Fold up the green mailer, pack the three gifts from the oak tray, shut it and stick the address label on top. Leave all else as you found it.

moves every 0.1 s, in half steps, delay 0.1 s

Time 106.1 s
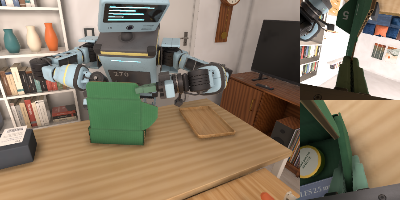C525 R444617419499582443400500503009e370566471 L490563401402520503497500400002e584568463

L498502513460500507500
L500506519435502513500
L500510523416504515500
L500516523405506516500
L501522521400508515500
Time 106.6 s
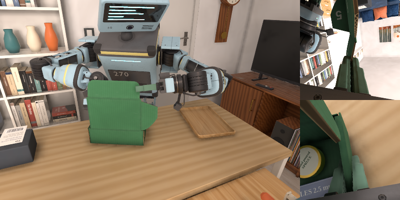C525 R444617419498582443400500503009e370565471 L490564405401513497497456410003e587577468

L501526518398510512500e490560515
L501530513397512510500e481554507
L500530507400514508500e468552498
L501530502404516506500e466542494
L502528499406514502500
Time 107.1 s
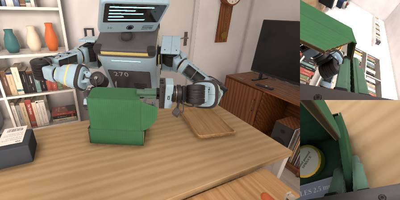C525 R444617419498582443400500504009e370566470 L490570410400501502499401483002e584593471

L500526496414514500500
L500520493427512499500
L500514493443508499500
L501508495467506499500
L502500499490504499500
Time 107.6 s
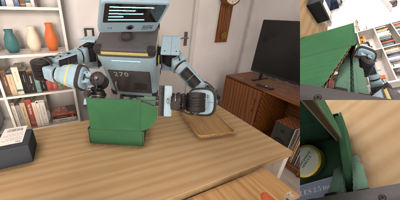C525 R444617418498582443400500504009e371566470 L490577408401505511501415553002e576599469

L502494503513500499500
L503490505531498501500
L501488506538496501500e516490507
L500486504543494502500e518490508
L500480504558492503500e522488510
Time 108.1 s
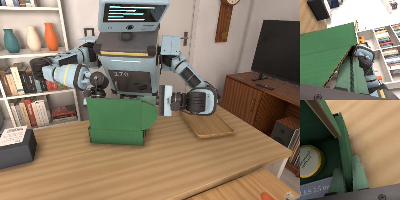C525 R444617419499582443400500503009e370565471 L490576409401504511501408540002e578598469

L499478503571488502518
L500478500563488500500
L504486500551492500520
L533488497544494500500
L563498497531496493470
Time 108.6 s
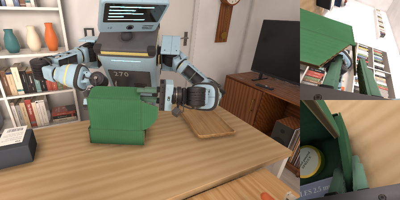C525 R444617419499582443400500502009e370565471 L491571410400500503499401485030e584593471

L582544505502500471500e547466528
L583594511475508450500e543462526
L569604506464514440500
L549590492464514440500
L528570460477514460500
